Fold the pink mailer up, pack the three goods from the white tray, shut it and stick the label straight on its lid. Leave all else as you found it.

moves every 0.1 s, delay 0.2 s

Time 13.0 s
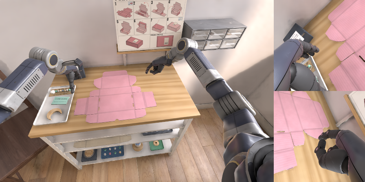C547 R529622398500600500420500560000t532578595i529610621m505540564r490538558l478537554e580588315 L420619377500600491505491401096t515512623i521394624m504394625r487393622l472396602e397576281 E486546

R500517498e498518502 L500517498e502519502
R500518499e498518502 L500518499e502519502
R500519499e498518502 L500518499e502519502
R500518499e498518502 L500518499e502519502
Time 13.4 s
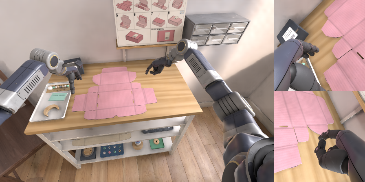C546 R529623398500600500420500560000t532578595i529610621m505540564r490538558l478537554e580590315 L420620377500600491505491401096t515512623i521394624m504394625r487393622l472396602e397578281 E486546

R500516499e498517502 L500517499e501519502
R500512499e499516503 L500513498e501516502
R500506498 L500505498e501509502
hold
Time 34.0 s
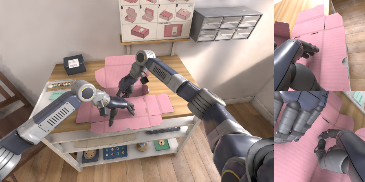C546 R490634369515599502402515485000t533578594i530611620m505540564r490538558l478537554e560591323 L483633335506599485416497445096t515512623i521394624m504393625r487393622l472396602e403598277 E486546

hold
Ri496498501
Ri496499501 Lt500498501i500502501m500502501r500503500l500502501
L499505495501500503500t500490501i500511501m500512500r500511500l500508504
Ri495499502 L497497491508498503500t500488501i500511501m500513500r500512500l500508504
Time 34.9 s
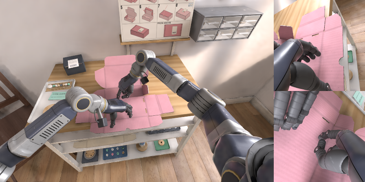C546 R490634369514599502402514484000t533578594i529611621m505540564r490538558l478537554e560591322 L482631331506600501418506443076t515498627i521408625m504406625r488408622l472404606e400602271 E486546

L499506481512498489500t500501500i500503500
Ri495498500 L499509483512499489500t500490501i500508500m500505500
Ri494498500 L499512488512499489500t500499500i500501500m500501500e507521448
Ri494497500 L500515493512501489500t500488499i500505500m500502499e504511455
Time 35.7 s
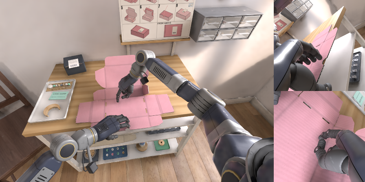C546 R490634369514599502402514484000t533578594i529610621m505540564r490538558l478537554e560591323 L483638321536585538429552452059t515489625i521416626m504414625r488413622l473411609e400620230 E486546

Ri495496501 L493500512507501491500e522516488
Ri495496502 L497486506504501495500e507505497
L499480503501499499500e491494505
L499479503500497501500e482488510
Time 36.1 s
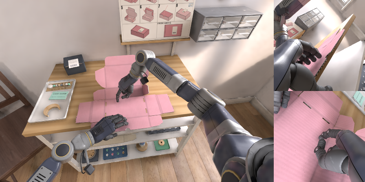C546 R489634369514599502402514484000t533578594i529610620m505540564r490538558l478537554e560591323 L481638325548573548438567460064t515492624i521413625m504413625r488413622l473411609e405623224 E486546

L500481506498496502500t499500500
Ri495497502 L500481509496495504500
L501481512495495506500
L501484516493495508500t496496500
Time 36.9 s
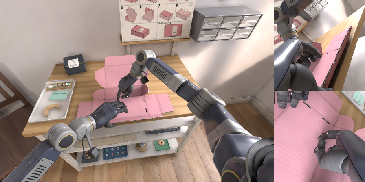C546 R490633369514599501402514485000t533578594i528610622m505540564r490538558l478537554e560591323 L481625331533583544436555446069t516497624i521413625m504413625r488413622l473411609e398617238 E486546

Ri496496501
Lt498493500
Ri497496501
hold
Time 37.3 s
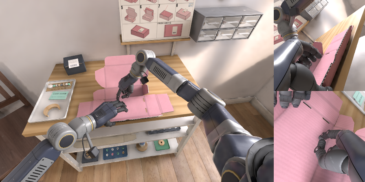C546 R490633369514599502402514485000t533578594i528610621m505540564r490538558l478537554e560591323 L481625332533583545436555446065t515493625i521413625m504413625r488413622l473411609e399617238 E486546

Ri497495502
L500500501498500501500
L501496505495498503500t498495499
Ri497494503 L501492509492495506500t498496499
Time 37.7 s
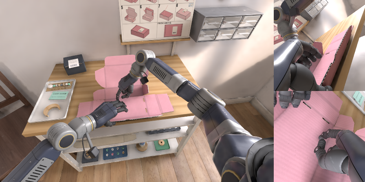C546 R490633369514599502402514485000t533578594i528610621m505540564r490538558l478537554e560591323 L481625332533583545436554445064t515492625i521413625m504413625r488413622l473411609e399617238 E486546

Ri497495503 L500491513490495507500
L499491516490496506500t498497500
L498494518491497506500
Ri496496502 L497497519492498505500
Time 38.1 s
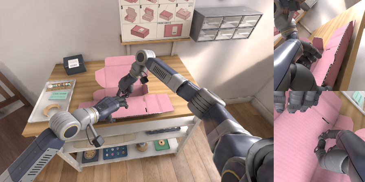C546 R489633369514599502402514485000t533578594i529610622m505540564r490538558l478537554e560591323 L481622335524590536436542436065t515493624i521413625m504413625r488413622l473411609e400617248 E486546

Ri496495502 L496499522494498504500
L496501523496499504500
Ri497494502 L497502517497500504500t495493500
L498503509496500504500t495492500
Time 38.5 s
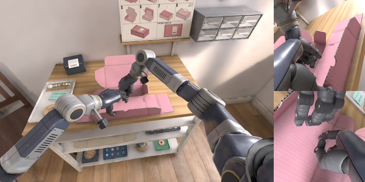C546 R489633369514599502402514485000t533578594i528611622m505540564r490538558l478537554e560591323 L480621343517595526436531429067t517495624i521413625m504413625r488413622l473411609e400609262 E486546

Ri497494501 L499505497491500505500t494492500
Ri497495501 L499506489487500507500
R502514499i498496501 L498509490486500509500e501481519
Ri498495502 L498513495485500510500e504479523
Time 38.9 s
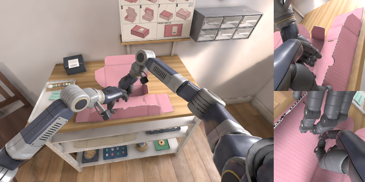C546 R489633369514599502402514485000t533578594i528610621m505540564r490538558l478537554e560591322 L480622344510598516435519426062t514491624i521413625m504413625r488413622l473411609e401604269 E486546

L498515499485501511500t498499500
L498516500486501512500t498500500
Ri498494502 L497515499487500511500t498501500
L497514498489500509500t498501500
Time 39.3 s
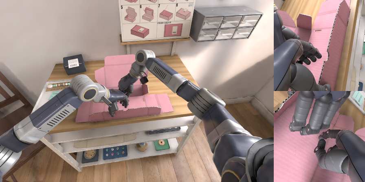C546 R489633369514599502402514485000t533578594i529611621m505540564r490538558l478537554e560591322 L479627341495600494434493425061t514489624i521413625m504413625r488413622l473411609e403596279 E486546

L498515499494500506500t499501500
L498514499498501502500t499501500
Ri497493503 L498510499
Lt501500500
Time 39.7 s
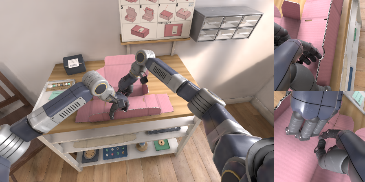C546 R489633369514599502402514485000t533578594i529610621m505540564r490538558l478537554e560591322 L479632340484597483436477427063t513492624i521414625m504414625r488413622l473411609e408592285 E486546

Ri498493503
hold
Li501498500
R502512500 Li501497500m500498500
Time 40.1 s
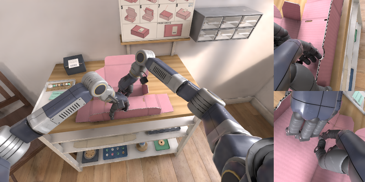C546 R489633369514599502402514485000t533578594i528610621m505540564r490538558l478537554e560591323 L479632341486598484436478427063t515493624i521415625m504415625r488413622l473411609e408593285 E486546

R501501501
R504489501
R520483498501506496500i499494502 Li500496501m500497501
R538483492501510501500i501502499
R546487489500511503500i502505498e543510482 L498509497i500495501
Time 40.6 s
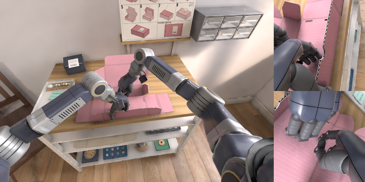C546 R490631369518598502403518486000t533578594i527605623m505540564r490538558l478537554e560589323 L479632340486598484435478427063t515493624i521415625m504415625r488413622l473411609e408592284 E486546

R545489488499511504500i502505498e541510478 Lm500497501
R541491482500512506500i501503499e539517471
R538492475501512508500 Li500494500m500496500
R537492472500511509500
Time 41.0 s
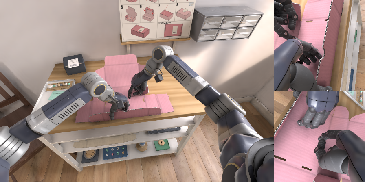C546 R508625365514599500401514502000t533578594i528608622m505540564r490538558l478537554e577594315 L479632340486598484435479427063t515493624i521415626m504414625r488413622l473411609e408593284 E486546

R536491471500509508500 Lt499498500i500493500
R535487473
R534485474499500501500e519502476 Li500493500
R531492473499496500500
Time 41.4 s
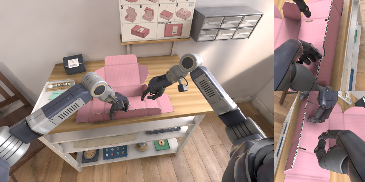C546 R525621353501600500402501518000t533578594i529609622m505540564r490538558l478537554e591605298 L479632340486598484435479427064t515493624i521415626m504413625r488413622l473411609e408593284 E486546

R527503473499494499500 Li500492500
R517521482499495499500 Lt499499500
R507534494499497500500 Lm499498501
R503525511499498500500 Li500491500
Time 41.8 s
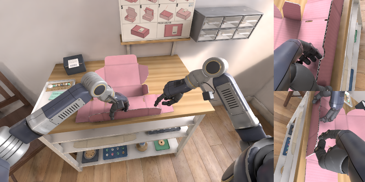C546 R538618341500600501401500515000t533578594i529609622m505540564r490538558l478537554e598608286 L479632340486598484435479427064t515493624i521415626m504413625r488413622l473411609e408593284 E486546

R501509525
R494501530
R485499528e496487525 Li500490499
R476499522i499501500e494489523 Lt499500500
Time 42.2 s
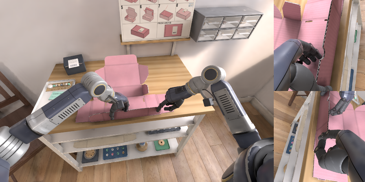C546 R541628345500600499401500512000t533578594i529609622m505540564r490538558l478537554e595611285 L479632341486598484435479427064t515493624i521415626m504413625r488413622l473411609e408593284 E486546

R471500514
R469500504i499502499 Li500489499
R470500495 Lm500498501
R475500488
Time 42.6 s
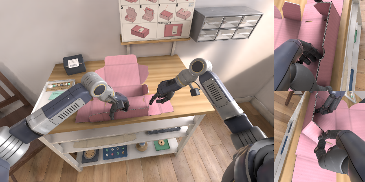C546 R531628355500600499401500511000t533578594i529609622m505540564r490538558l478537554e592606295 L479632340486598484435479427064t515493624i521415626m504413625r488413622l473411609e408593284 E486546

R482500485i500503499 Li501488499
R488500487 Lm500499501
R494500491
Ri501501499
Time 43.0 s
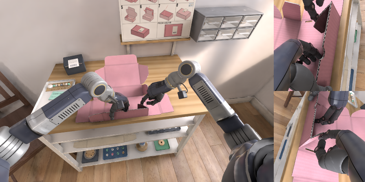C546 R521627351500600500401500512000t533578594i528609621m505540564r490538558l478537554e589608296 L479632340486598484435479427064t515493624i521415625m504413625r488413622l473411609e408593284 E486546

R501500500 Li500488499
R509500510 Li500487499
R519500519i501500500
R531500515e511492498 Lm500500501
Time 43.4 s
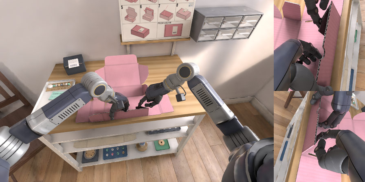C546 R519627348500600500401500512000t533578594i528611621m505540564r490538558l478537554e589609295 L479632340486598484435479427064t515493624i521415625m504413625r488413622l473411609e408593284 E486546

R539500508e515495490
R536499505501499504500i500499501e511499488 Lt498499499
R528498505501497508500 Li500486498
R524498505501496508500
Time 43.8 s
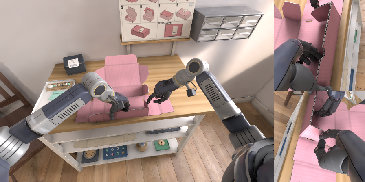C546 R532627354500600500401500512000t533578594i529611621m505540564r490538558l478537554e593607294 L479632340486598484435479427064t515493624i521415625m504413625r488413622l473411609e408593284 E486546

R522498505501497508500 Lt498500500m500501501
R514499503
hold
R499500501500500500500 Li501489499
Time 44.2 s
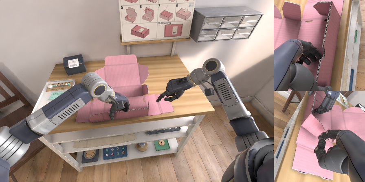C546 R543627357487599501401487507000t533578594i529610621m505540564r490538558l478537554e595607290 L479632340486598484435479427065t515493624i521412625m504413625r488413622l473411609e408593284 E486546

Lt499499501i501490500
Rt495498504i492495503
Rt492482518i492487504
Rt491477521i494487504 Li500491500
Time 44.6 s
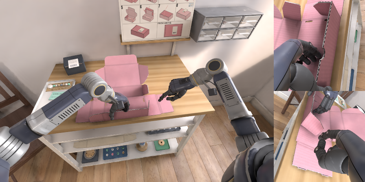C546 R544627357486599501401486507000t533578594i529610622m505540564r490538558l478537554e595607290 L479632340486598484435479427066t515494624i521412625m504413625r488413622l473411609e408593284 E486546

R500500500t491478517i499494501 Lt500496500i500499500m500501500r500505500l500505500
Rt494473514i500495500 Lt501490499i500505500m500503499
Rt496467512i500496500 Lt501483499i500509500m500505499
Rt499466509i500495500 Lt501484499i500509500
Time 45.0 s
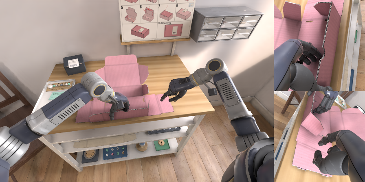C546 R544627357486599501401486507000t524557614i521598626m505540564r490538558l478537554e595607290 L479632340486598484435479427066t515493625i521412626m504413626r488414622l473412610e408593284 E486546

Rt500464504i500495500 Lt499489499i500510500m500505500r500501500l500501500
Rt500464498i500495500 Lt498494499i500508500m500502500r500504500l500504500
Rt498464494i500496500 Lt498497500i500506500
Rt497466489 Lt498499500m500499500
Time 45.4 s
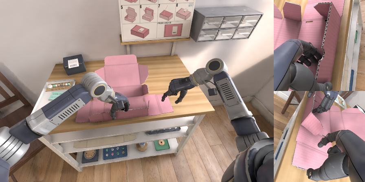C546 R544627357486599501401486507033t520518627i521592626m505540564r490538558l478537554e595607290 L479632340487598484435479426054t518485624i521414625m504418625r488418622l473416609e408593284 E486546

Rt498476491 Lt498500500i500504500
Rt499485492 Lt498500500i500503501m500499500
Lt498501500
Li500502501m500499500
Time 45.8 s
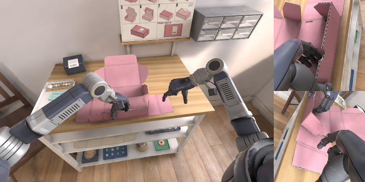C546 R544627357486599501401486507074t518476618i521588626m505540564r490538558l478537554e595607290 L479632340486598484436479426055t518487624i521415625m504419625r488422622l473420609e408593284 E486546

hold
R498500499 Lt498500500
hold
Lt498500500
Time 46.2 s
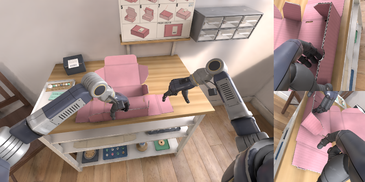C546 R544627357486599501401486507080t518469614i521588626m505540564r490538558l478537554e595607290 L479632340486598484435479427057t517489624i521415625m504418625r488422622l473420609e408593284 E486546

hold
Lt498500500
R498499501497502501500
R496498504492507503500 L496509497497501503500
R495497506488511505500 L495509497497502503500t498500500
R495498506487512506500 L495509497497502503500
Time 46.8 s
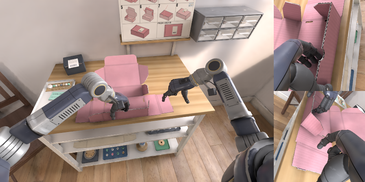C546 R543627357485599499401485508080t518469614i521588626m505540564r490538558l478537554e595607290 L479632340486598484435479427058t517489624i521415625m504418625r488422622l473420609e408593284 E486546

R495498506488512506500 L495509497497502503500
R495498506488512506500 L495509497497502503500
R495498506488512506500 L495509497497503503500
R495499506488512506500
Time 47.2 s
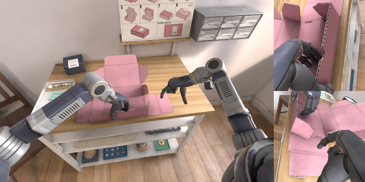C546 R541626359475596484406481529080t518469614i521588626m505540564r490538558l478537554e593607293 L479632341486598484434479428059t517490624i520415625m504418625r488422622l473420609e408593284 E486546

R495499506488512506500e499500502 L495509497497502502500
R495498506488512505500
R495498506488512505500
R494498506488512506500 L495509497
